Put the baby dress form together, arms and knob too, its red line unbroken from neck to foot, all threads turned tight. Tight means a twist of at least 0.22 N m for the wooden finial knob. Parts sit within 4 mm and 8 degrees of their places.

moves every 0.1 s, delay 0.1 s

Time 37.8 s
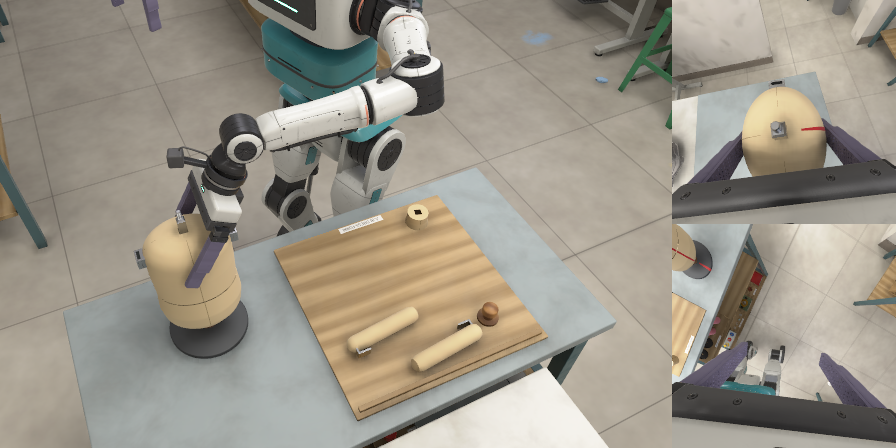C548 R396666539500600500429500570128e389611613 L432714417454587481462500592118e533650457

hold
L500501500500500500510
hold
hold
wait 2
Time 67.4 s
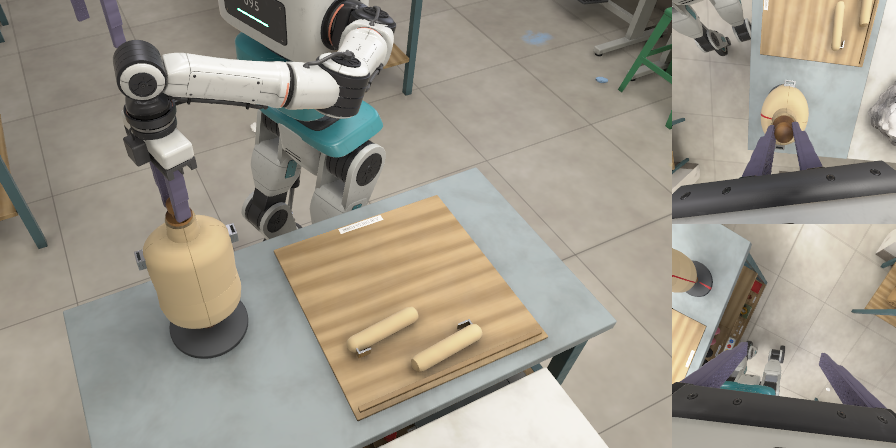C548 R382666524500600500429500570128e374611598 L435684418499600500563501423029e501642446

L499500500500500500511
hold
hold
hold
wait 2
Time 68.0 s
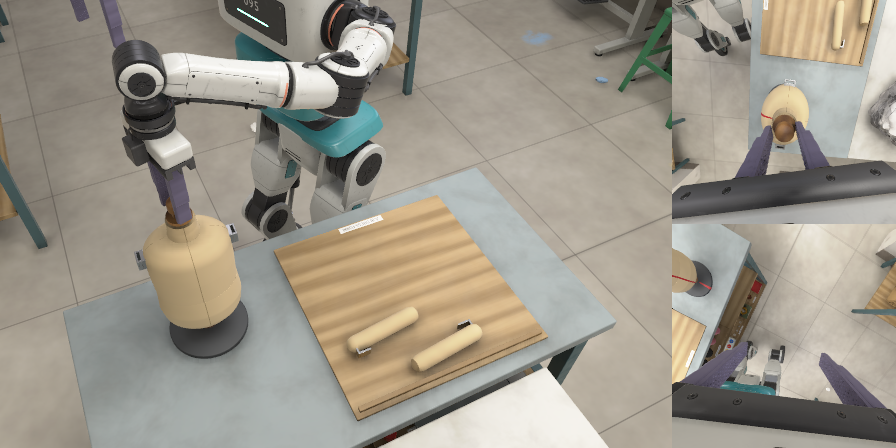C548 R382666524500600500429500570128e374611598 L435684418499600500563501423040e500642446

L501500500500486500500
L500500500500463500500
L500500500500447500500e502496501
L500500500501442500500
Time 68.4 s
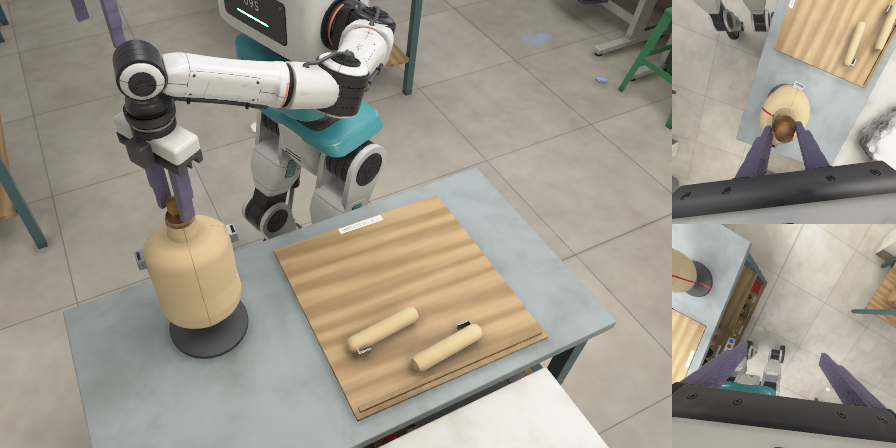C548 R382666524500600500429500570128e374611598 L435684418499600500596501471040e501641446

L501500500501442500500
L500500500501442500500
L500500500500441500500
L500500500500441500500
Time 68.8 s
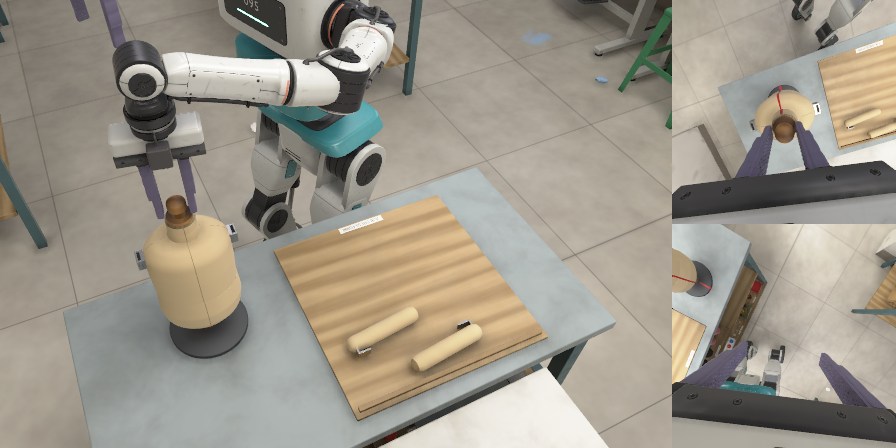C548 R382666524500600500429500570128e374611598 L435684418499600500588500547040e501640446

L500500500500442500500
L500500500501442500500e501495502
L500500500501442500500
L500500500500442500500
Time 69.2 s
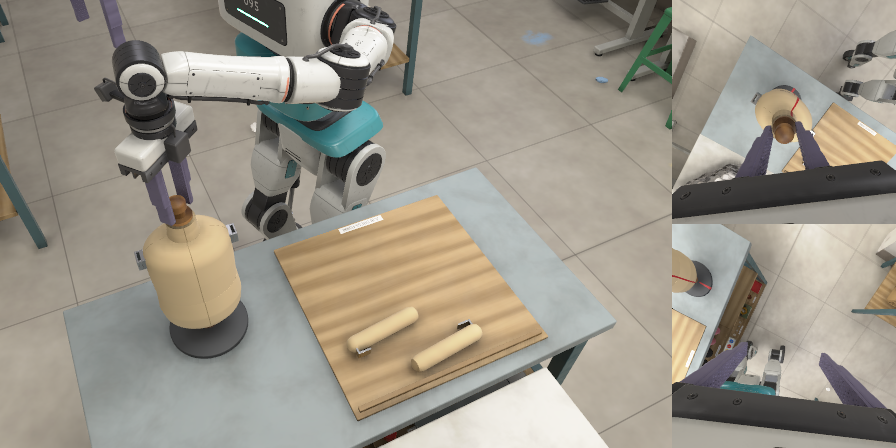C548 R382666524500600500429500570128e374611598 L435684418500600500520500598040e501639447

L500500500500441500500
L500500500500441500500
L500500500500442500500
L500500500500442500500
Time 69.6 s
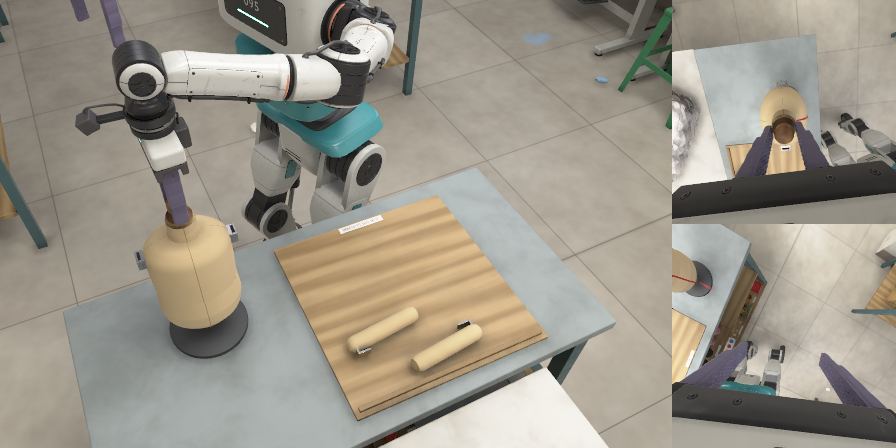C548 R382666524500600500429500570128e374611598 L435684418500600500436500577040e501638447

L500500500500441500500e501494502
L500500500500441500500
L500499500500442500500
L500500500500442500500
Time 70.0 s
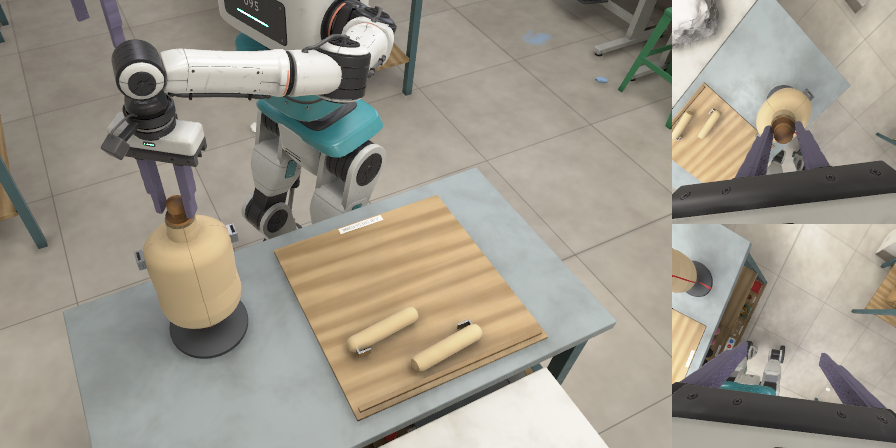C548 R382666524500600500429500570128e374611598 L435684418500600500400500499040e501636448

L500500500500442500500
L500500500500442500500
L500500500500441500500
L500500500500441500500
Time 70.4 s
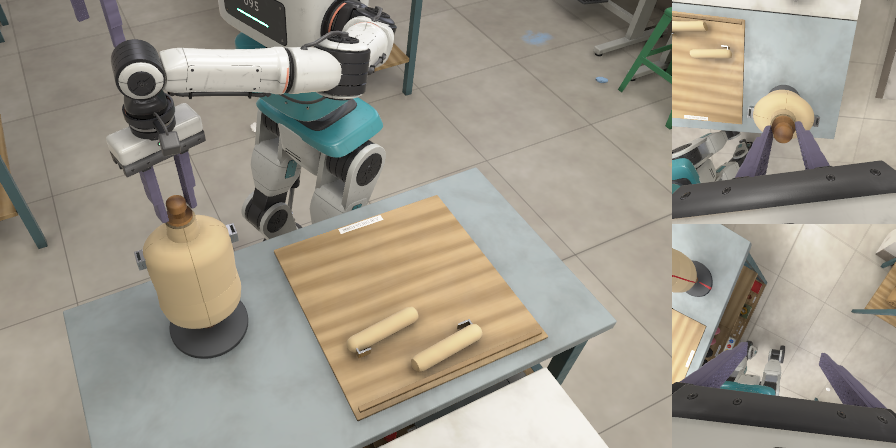C548 R382666524500600500429500570128e374611598 L435684418500600500438500421040e501635448

L500500500500455500460
L501500500500479500500
hold
hold
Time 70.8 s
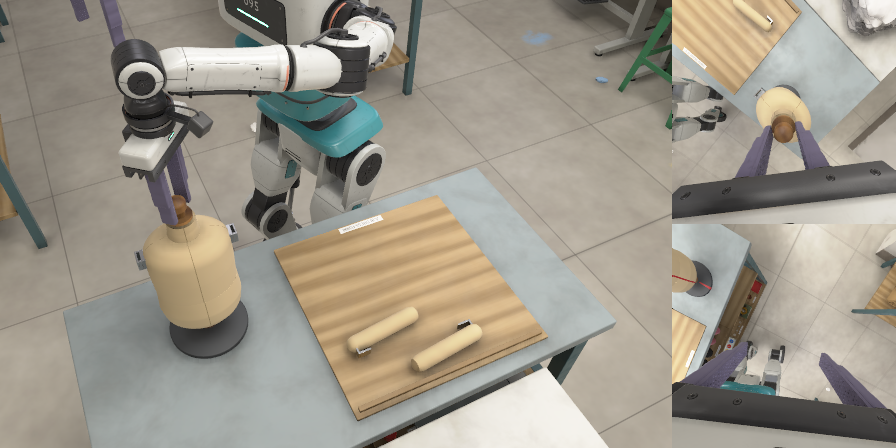C548 R382666524500600500429500570128e374611598 L435684418500600500475500403030e502634449

L500500499500500500500
hold
L500500500500513500500e501498501
L500500500500535500500
L500500500500551500500
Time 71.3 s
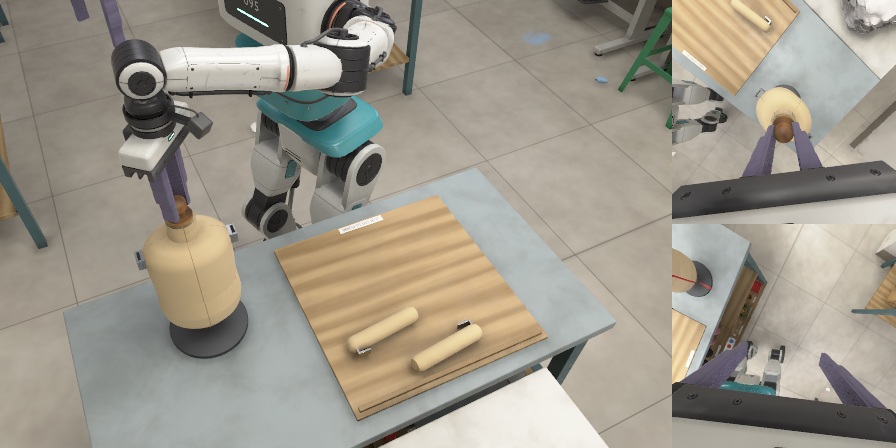C548 R382666524500600500429500570128e374611598 L435684418500600500460500408029e502634449

L500500499500556500500
L500500499500556500500
L500500499500556500500
L500500499500556500500
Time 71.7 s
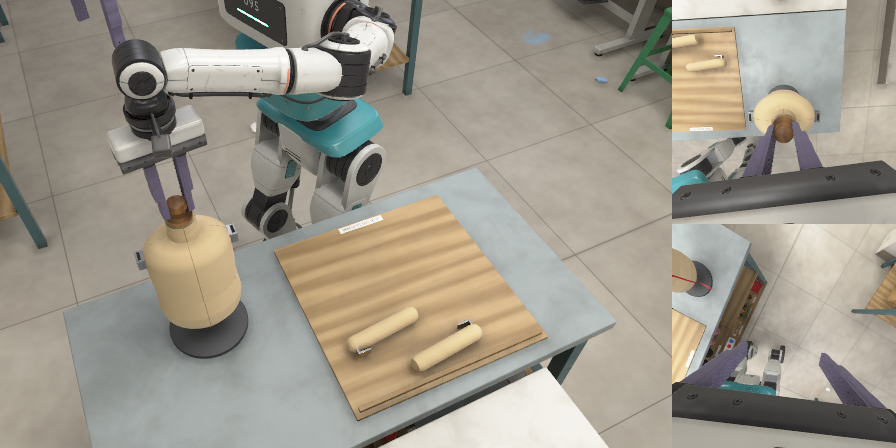C548 R382666525500600500429500570128e374611598 L435684418500600500405500468029e502636448

L500500499500556500500
L500500499500556500500
L500500499500556500500e499500500
L499500499500557500500
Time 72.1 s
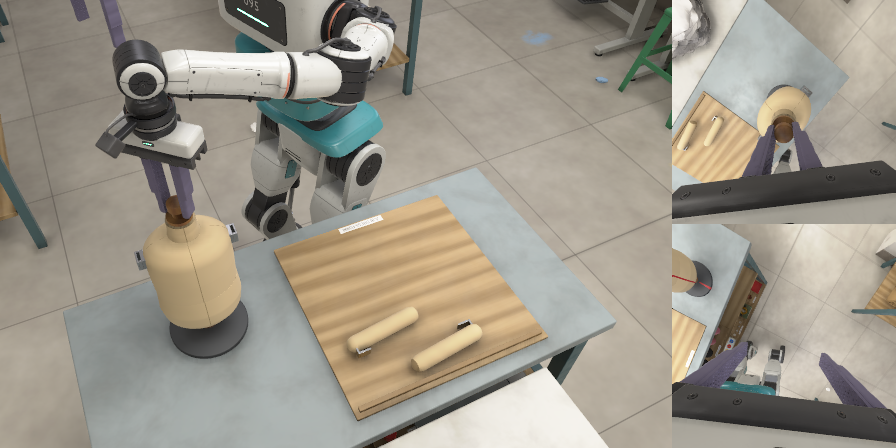C548 R382666525500600500429500570128e374611598 L435684418500600500414500551029e501637447

L499500499500557500500
L499500499499556500500
L499500499499556500500
L499500499500556500500
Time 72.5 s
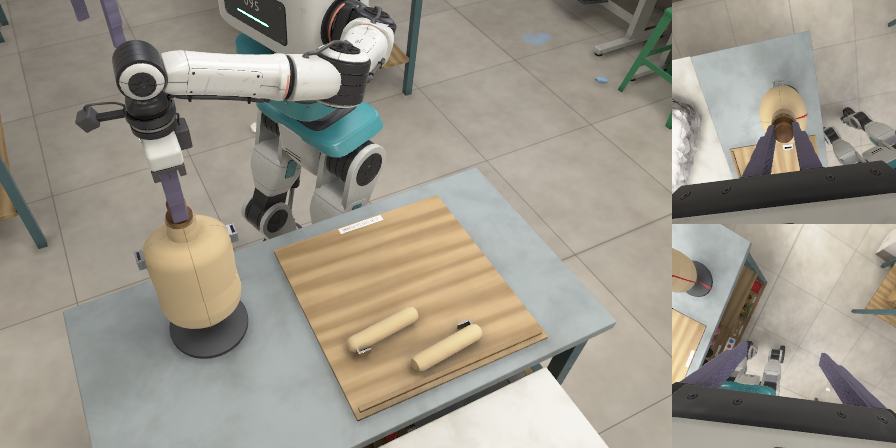C548 R382666524500600500429500570128e374611598 L435684418500600500492500600029e501639447

L499500499500556500500
L499500499499557500500
L499500500500557500500
L499500500500556500500
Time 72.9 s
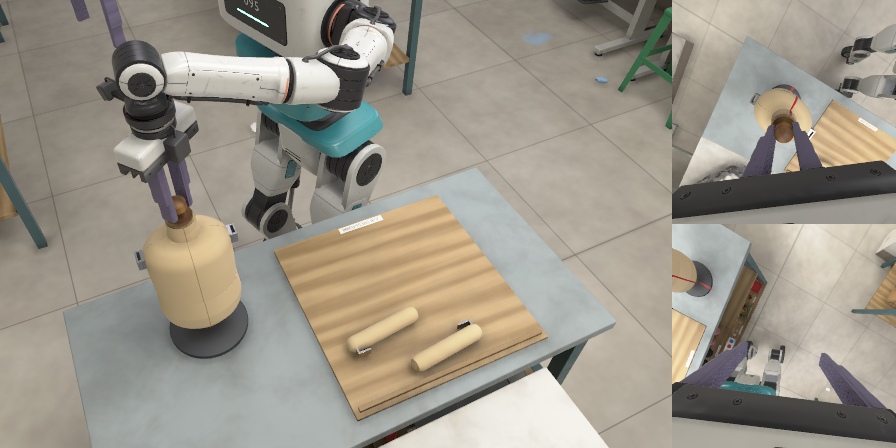C548 R382666524500600500429500570128e374611598 L435684418500600500571500571030e501640447

L499499500500556501500e501499500
L499499500500556500500
L499499500500557500500
L499499500500557501500
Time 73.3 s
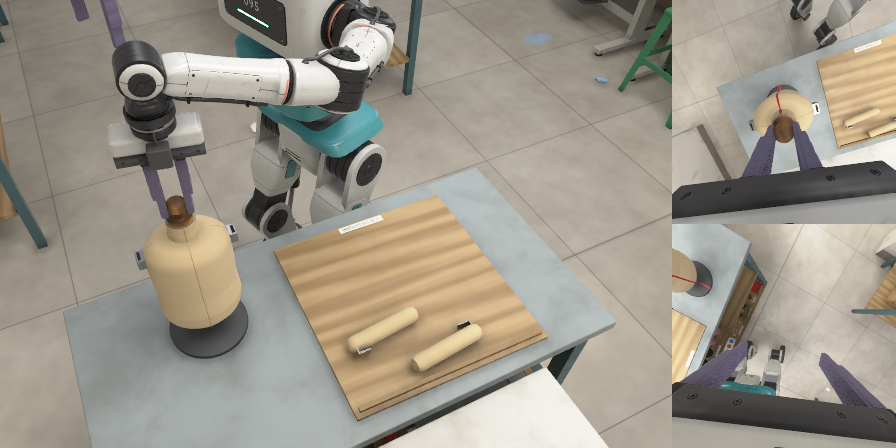C548 R382666524500600500429500570128e374611598 L435684418500600500600500493030e500641446

L500499500500556500500
L500499500500543500500
L500499500500521501500
hold
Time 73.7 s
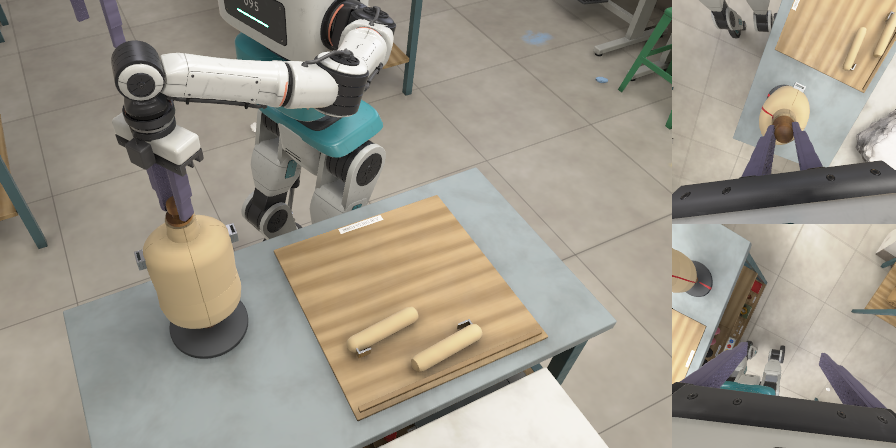C548 R382666524500600500429500570128e374611598 L435684418500600500579500438030e500641446

hold
hold
L500499500500500500500
L500499500500500500511
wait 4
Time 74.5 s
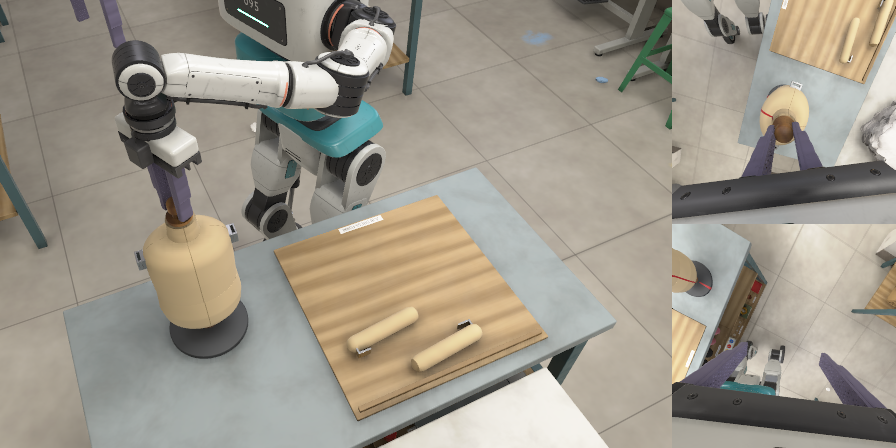C548 R382666524500600500429500570128e374611598 L435684418500600500578500437030e500641446

hold
hold
hold
L500501500500487500500
L500501500500464500500
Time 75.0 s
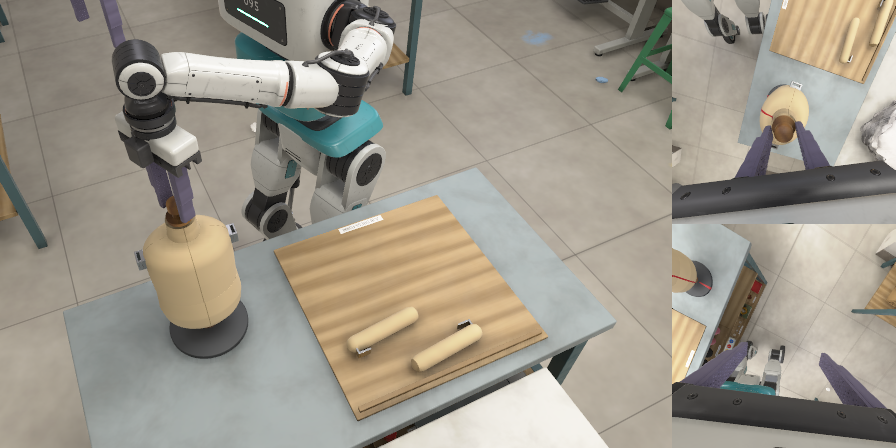C548 R382666524500600500429500570128e374611598 L435684418500600500579500439041e500641446

L500500500500449500500
L500500500500445500500e501495501
L500500500500444500500
L500500500500444500500
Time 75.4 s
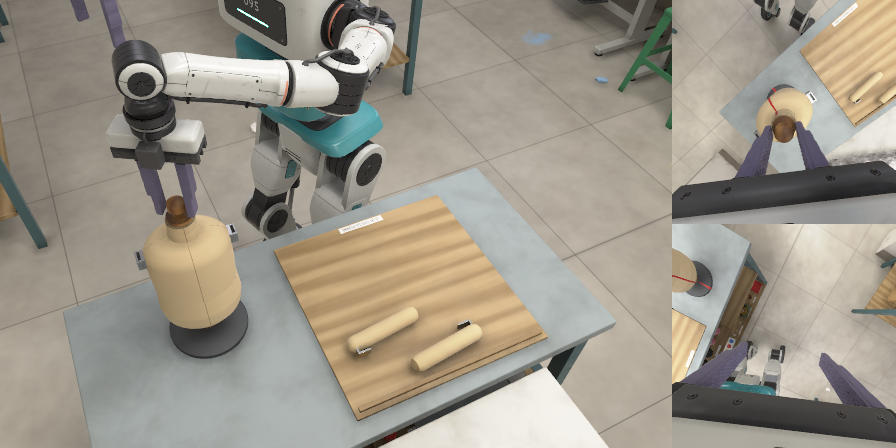C548 R382666524500600500429500570128e374611598 L435684418500600500600500510041e501640447

L500500500500444500500
L500500500500444501500
L500500500500443501500
L500500500500443500500
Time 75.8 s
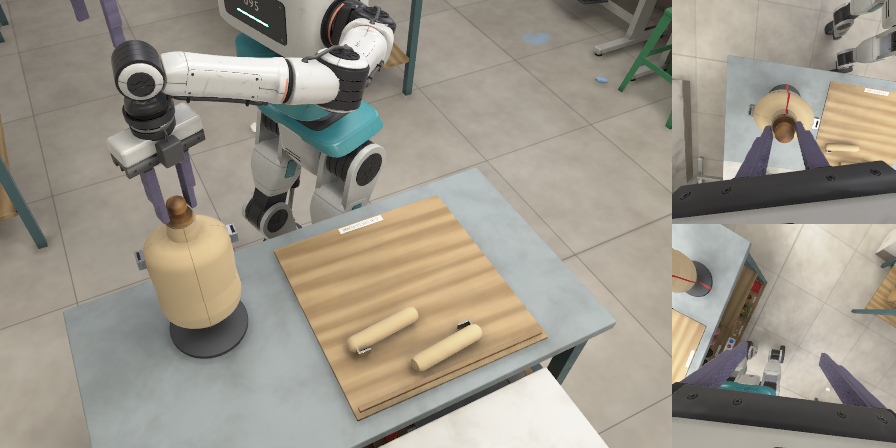C548 R382666524500600500429500570128e374611598 L435684418500600500548500587041e501640447

L499500500500444500500
L500500500500444500500e501495502
L500500500500444500500
L500500500500444500500
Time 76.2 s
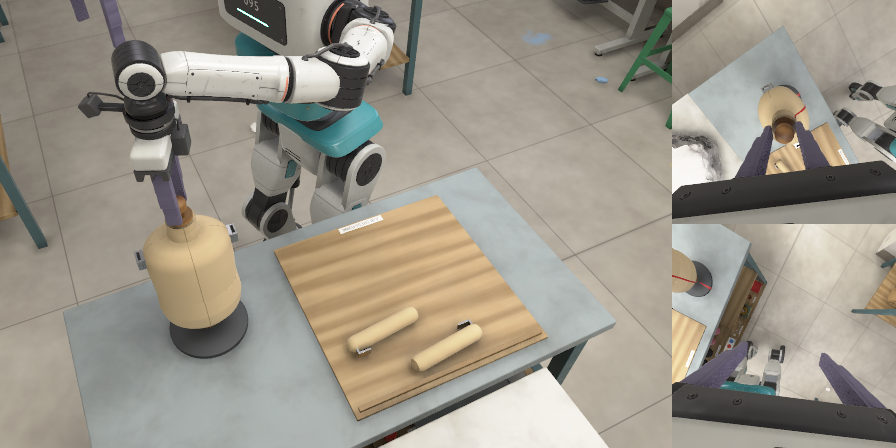C548 R382666524500600500429500570128e374611598 L435684418500600500476500597041e501638447

L500500500500444500500
L500500500500444500500
L500500500500444501500
L500500500500444501500
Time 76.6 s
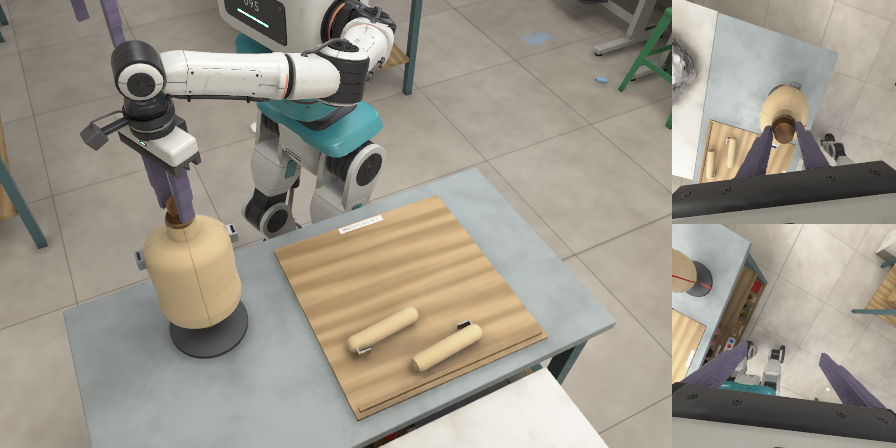C548 R382666524500600500429500570128e374611598 L435684418500600500411500546041e501637447

L500500500500443500500e501494502
L500500500500443500500
L500500500500444500500
L500500500500444500500
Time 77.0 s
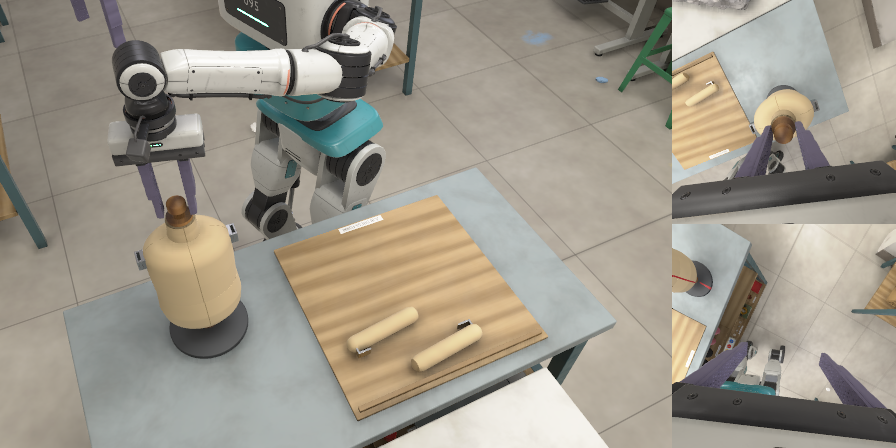C548 R382666524500600500429500570128e374611598 L435684418500600500412500453041e502635448

L500500500500444500500
L500500500500444500500
L500500500501457500460
L500500500501479500500
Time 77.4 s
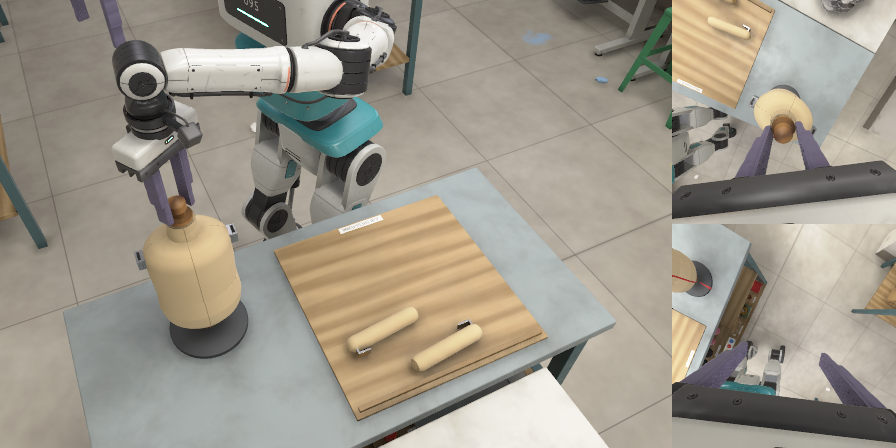C548 R382666524500600500429500570128e374611598 L435684418500600500465499406041e502634448

hold
hold
hold
hold
L500500499499513500500
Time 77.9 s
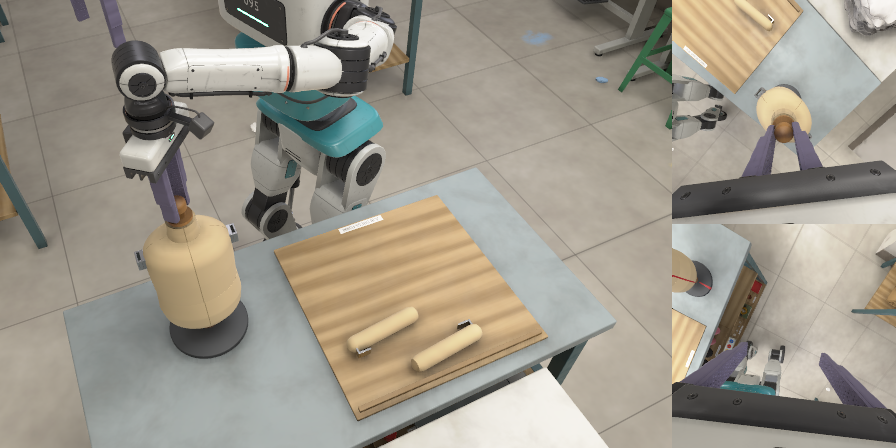C548 R382666525500600500429500570128e374611598 L435684418500600500475500403030e502634449

L500500499499536500500
L500500499500551500500
L500500499500555500500e500501500
L500500499499556500500
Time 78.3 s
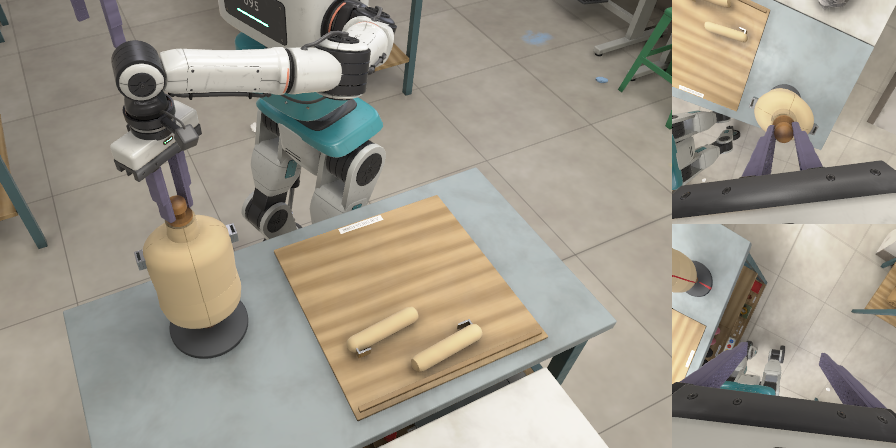C548 R382666525500600500429500570128e374611598 L435684419500600500420500439030e501635448

L500500499499557500500
L500500499500557500500
L500500499500556500500
L499500499500556500500
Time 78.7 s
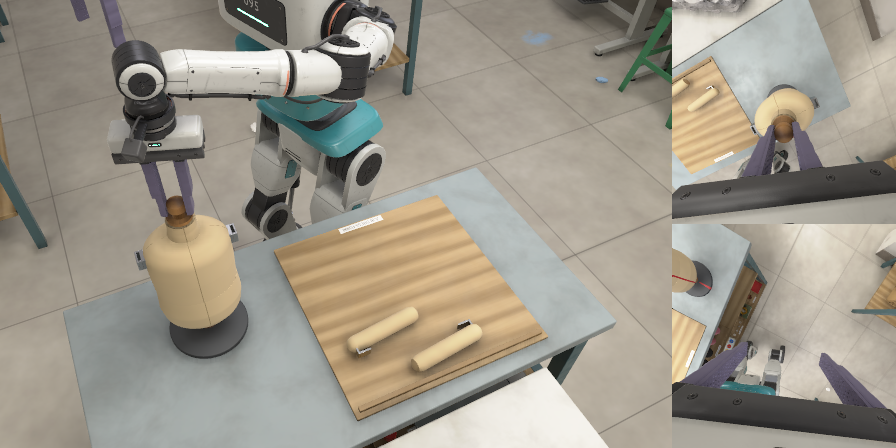C548 R382666525500600500429500570128e374611598 L435684419500600500401500510030e501637448

L499500499500556500500
L499500499500556501500
L499500499500557501500
L499500499500557501500
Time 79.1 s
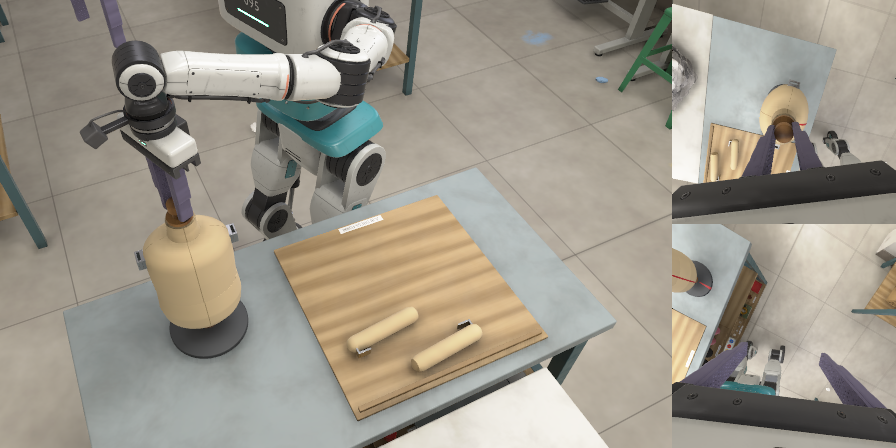C548 R382666525500600500429500570128e374611598 L435684418500600500442500582030e501639447

L499500499500556501500e501499500
L499500499500556501500
L499500499500556501500
L499500500500557500500
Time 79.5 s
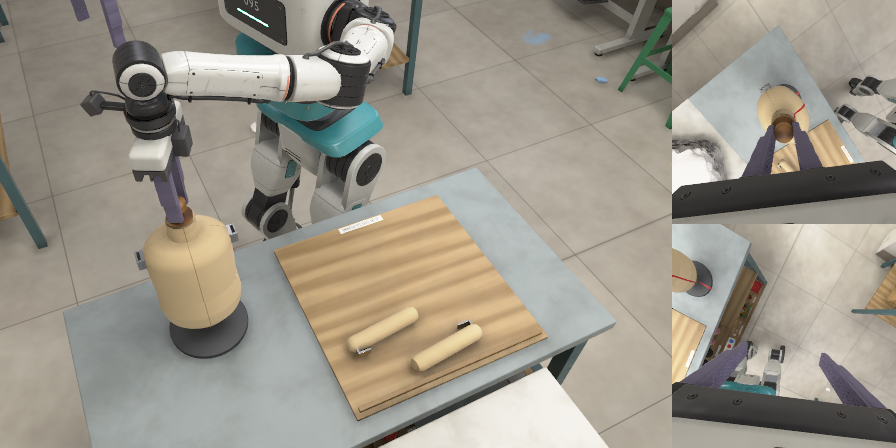C548 R382666525500600500429500570128e374611598 L436684418500600500534500594030e501639447

L499500500500557500500
L499500500500556500500
L499500500500556500500
L499500500500557500500
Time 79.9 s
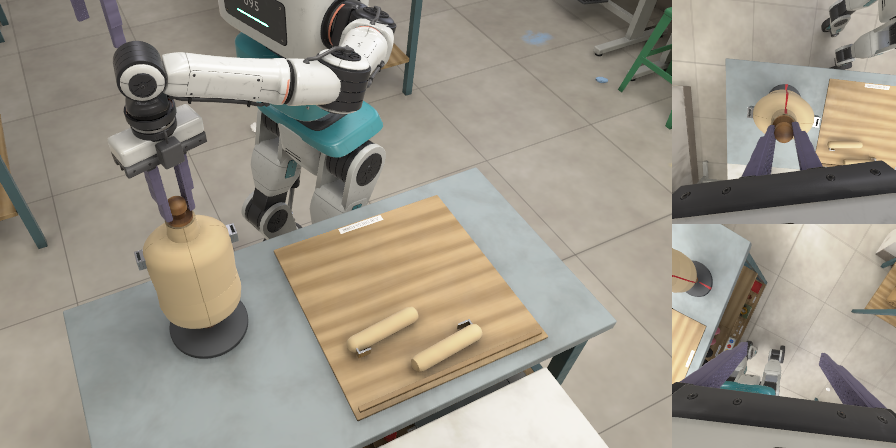C548 R382666524500600500429500570128e374611598 L435684418500600500589500546030e501641446

L499500500500557500500
L499499500500556500500
L500499500500556500500
L500499500500544500500
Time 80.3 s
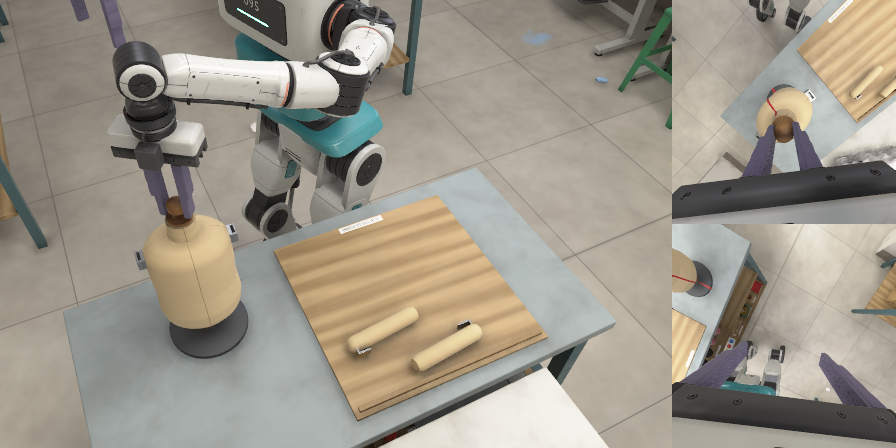C548 R382666524500600500429500570128e374611598 L435684418500600500588500453030e500642446

L500499500500521500500
hold
hold
hold
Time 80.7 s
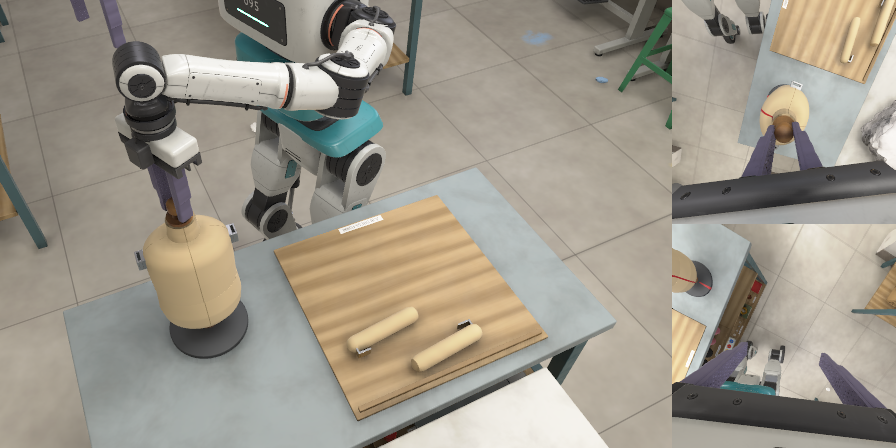C548 R382666524500600500429500570128e374611598 L435684418500600500578500437030e500642446

hold
hold
L500498500
hold
hold
L500498500500500500511
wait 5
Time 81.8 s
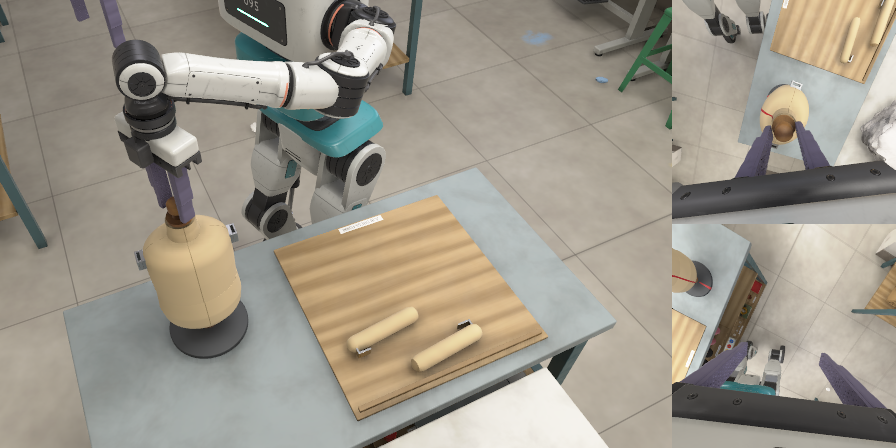C548 R382666524500600500429500570128e374611598 L435683418500600500578500437041e500642446

L500501500500487500500e501496501
L500501500500465500500
L500500500500449500500
L500500500500444500500
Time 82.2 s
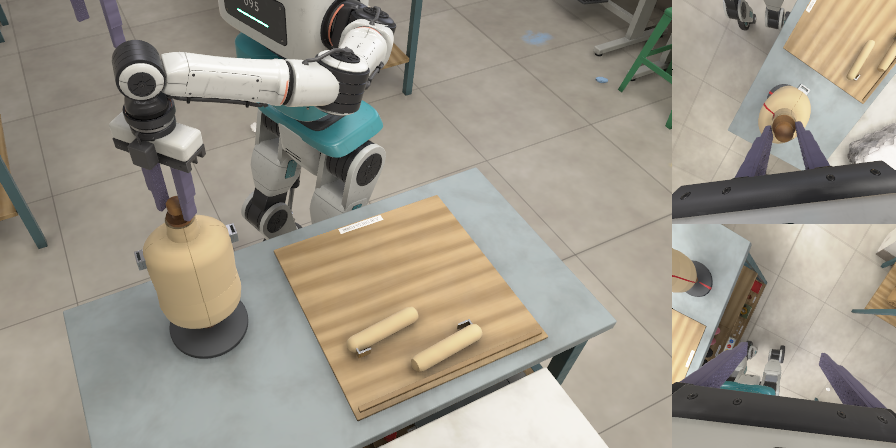C548 R382666525500600500429500570128e374611598 L435684418500600500598500478041e501641446

L500500500500444500500
L500500501500444500500
L500500500500444500500
L500500500500444500500
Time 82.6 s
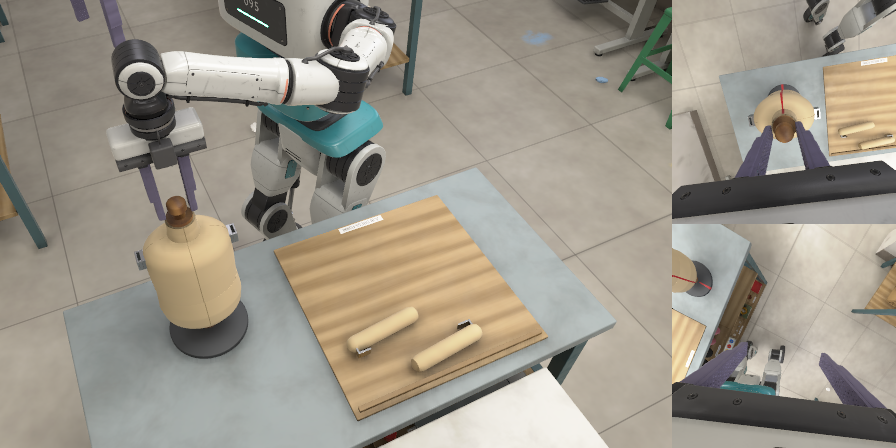C548 R382666524500600500429500570128e374611598 L435684418500600500574500568041e500640447

L500501500500444500500
L500501500500444501500e503495501
L500500500500444501500
L501499500500443500500
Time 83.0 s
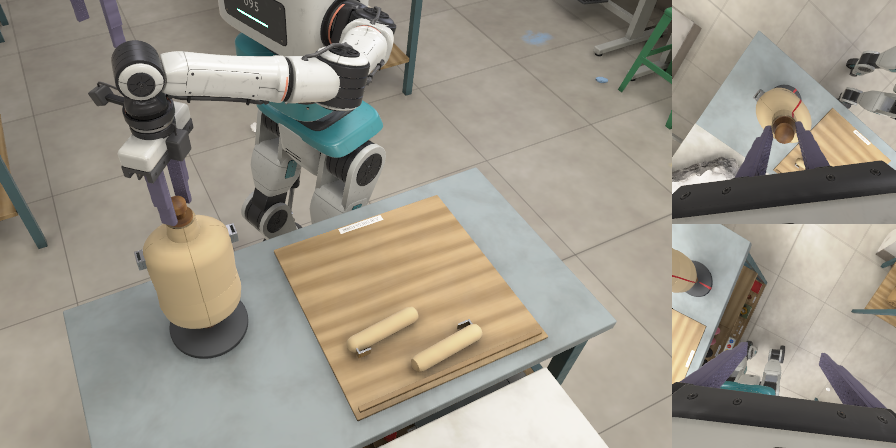C548 R382666524500600500429500570128e374611598 L435684418500600500508500600041e501638447

L500500500500443500500
L500500500500444500500
L500500500500444500500
L500500500500444500500
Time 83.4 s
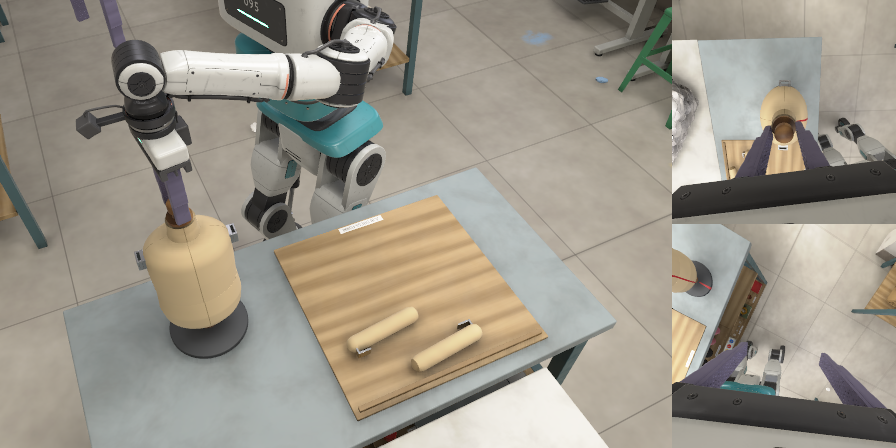C548 R382666524500600500429500570128e374611598 L435684418500600500422500563041e501638447

L500500500500444500500
L500500500500444501500
L500500500500444501500e502494501
L500500500500444500500
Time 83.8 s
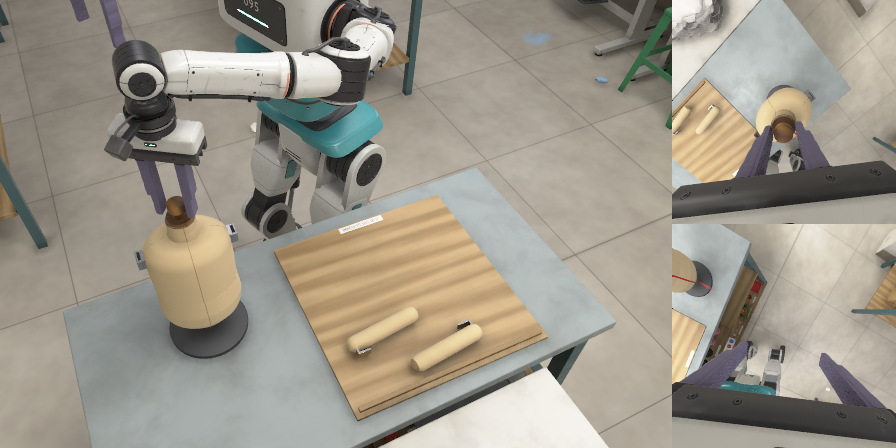C548 R382666524500600500429500570128e374611598 L435684418500600500400500494041e502636448

L500500500500444500500
L500500500500443500500
L500500500500443500500
L500500500500444500500
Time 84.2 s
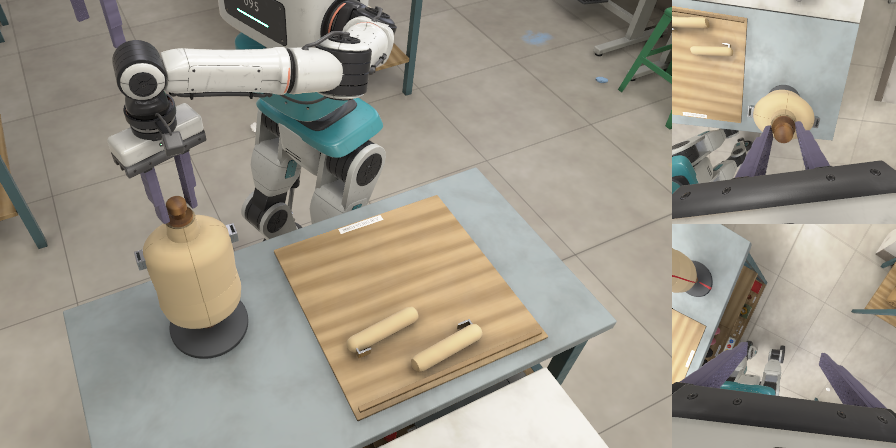C548 R382666524500600500429500570128e374611598 L435684418500600500440499420041e502635448

L500500500501457500460
L500501500501479500500
L500501500500495500500
hold
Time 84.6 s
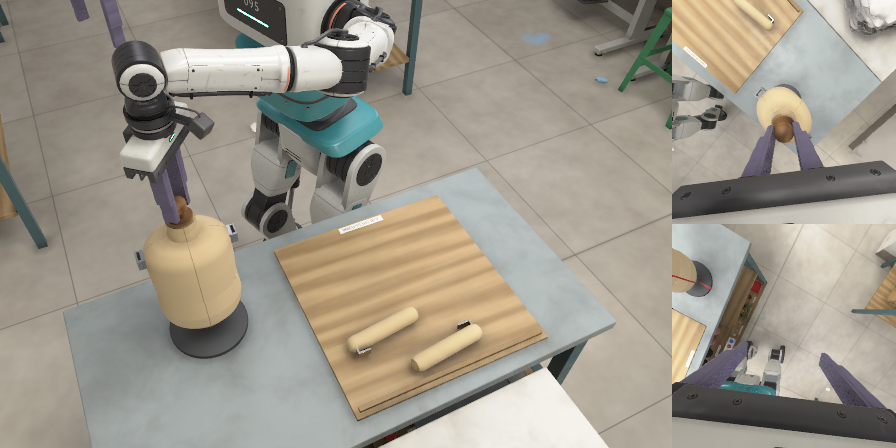C548 R382666524500600500429500570128e374611598 L435684418500600500476500403030e502634449

hold
hold
L500500499499513500500
L500500499499536500500
L500500499499551500500
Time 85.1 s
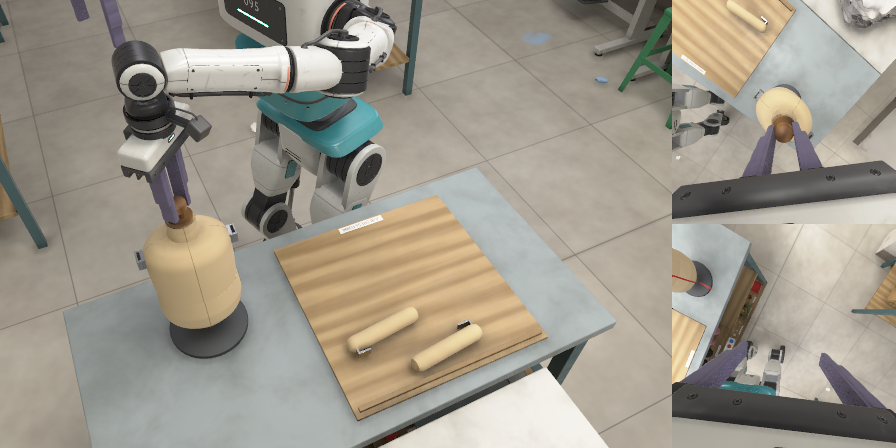C548 R382666524500600500429500570128e374611598 L435684418500600500443500418029e502635448

L500500499499555500500
L500500499499556500500e501500500
L500500499500556500500
L500500499500556500500
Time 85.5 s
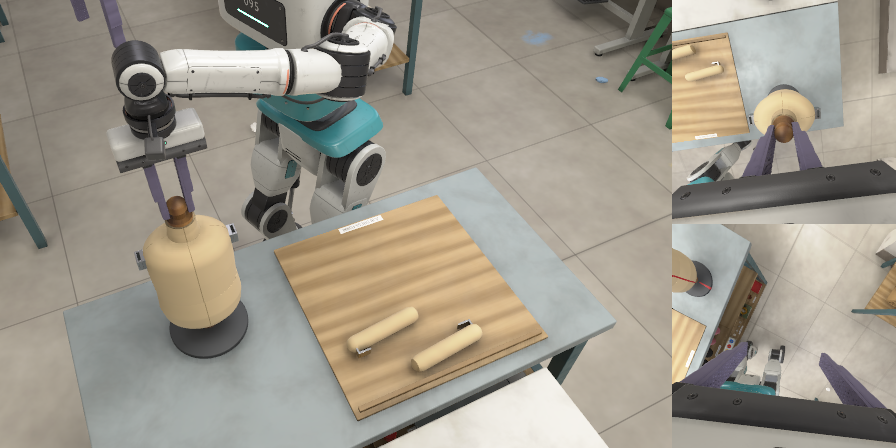C548 R382666525500600500429500570128e374611598 L435684418500600500402500478029e501636448

L500500499500557501500
L500500499500557501500
L499500499500556500500
L499500499500556501500
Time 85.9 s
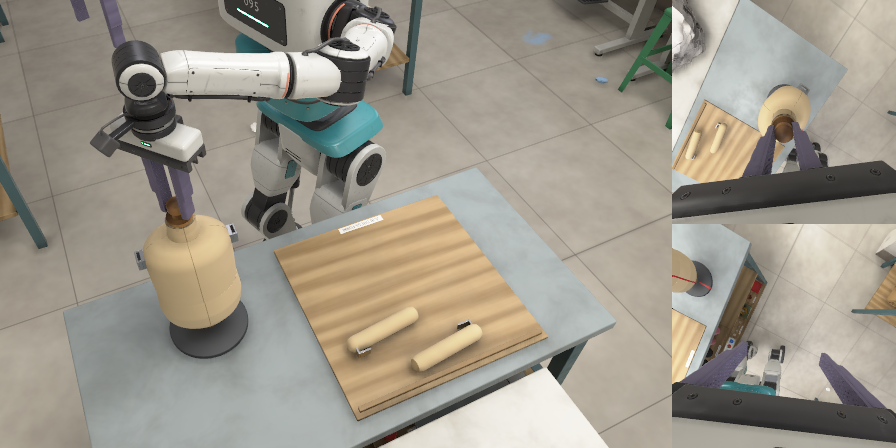C548 R382666525500600500429500570128e374611598 L435684418501600500420500560029e501638447

L499500499500556501500
L499500499500556501500
L499500499500556500500
L499500499500557500500e502499501
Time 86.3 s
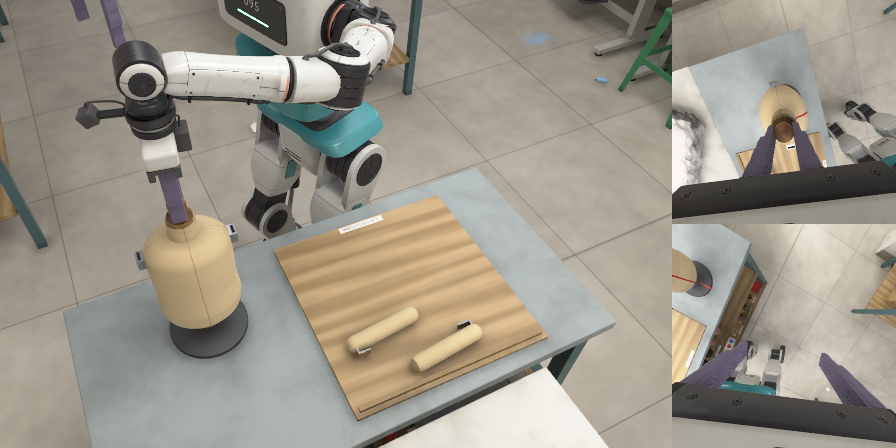C548 R382666525500600500429500570128e374611598 L435684418500600500492500600029e501639447

L499500500500557501500
L499500500500556500500
L499500500500556500500
L499500500500556500500
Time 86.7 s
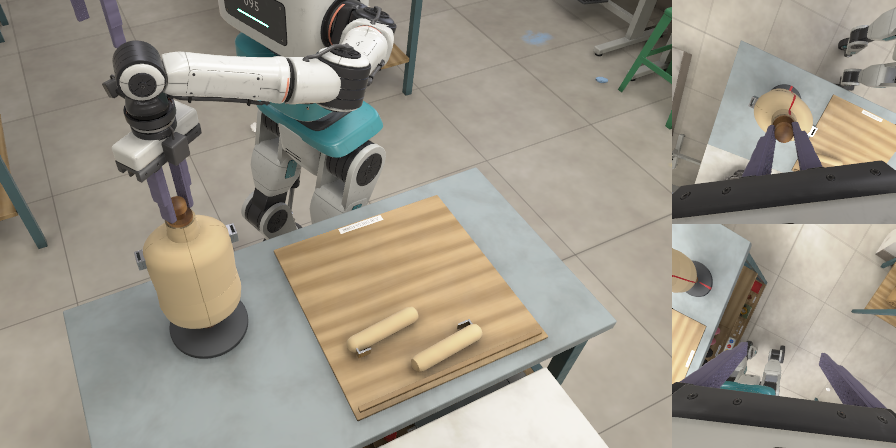C548 R382666524500600500429500570128e374611598 L435684418500600500570500571029e501640447

L499500500500557500500
L499499500500557500500
L500499500500556500500
L500499500500556500500
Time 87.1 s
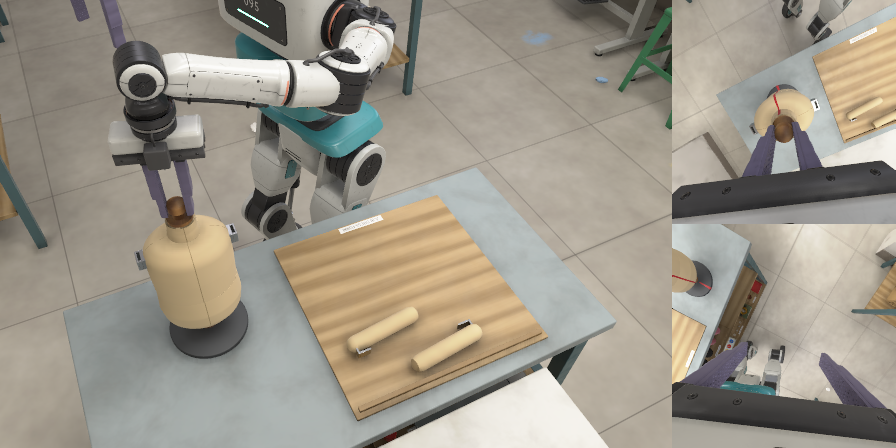C548 R382666524500600500429500570128e374611598 L435684418500600500600500494029e501641446

L500499500500556500500
L500499500500544500500
L500499500500521500500
hold
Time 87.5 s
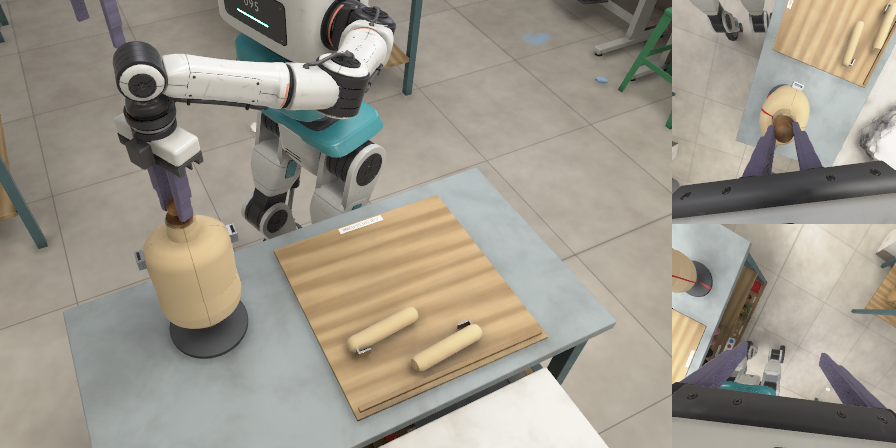C548 R382666524500600500429500570128e374611598 L435684418500600500578500438029e501642446

hold
L500499500500500500511
hold
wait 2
L500500500500496500500
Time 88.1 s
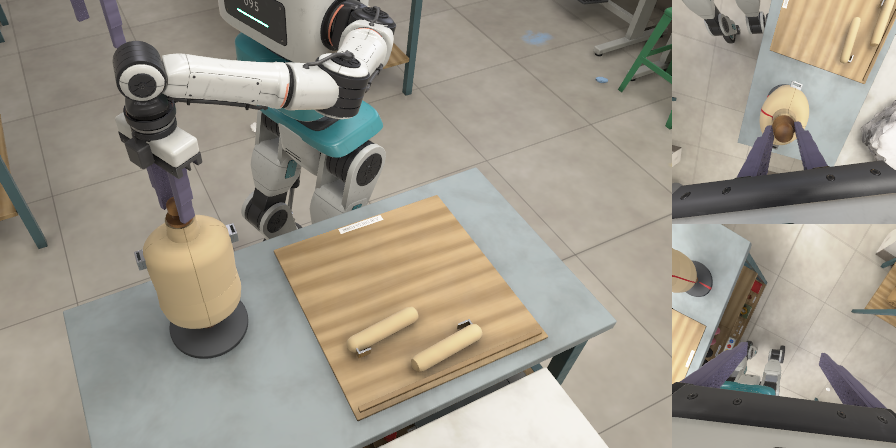C548 R382666524500600500429500570128e374611598 L435684418500600500578500437040e501642446

L500501500500476500500
L500501500500455500500e501495501
L500500500500446500500
L500500500500444500500
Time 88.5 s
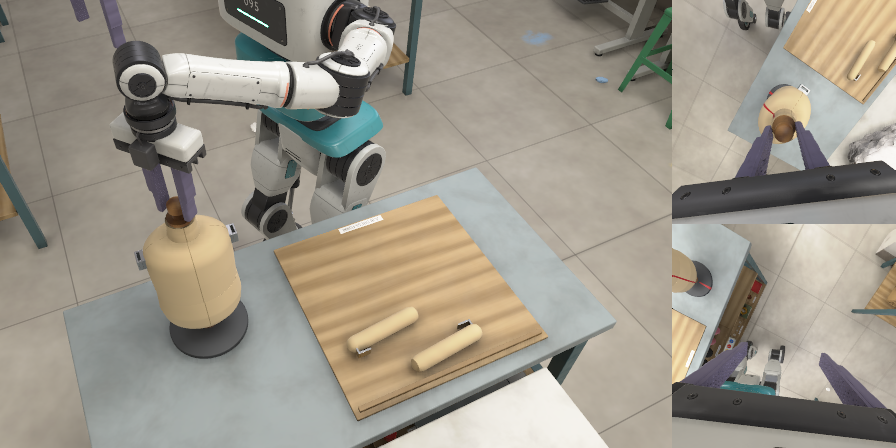C548 R382666524500600500429500570128e374611598 L435684418500600500599500489040e501640446

L500500500500444500500
L500500500500444500500
L500500500500444500500
L500500500500444501500
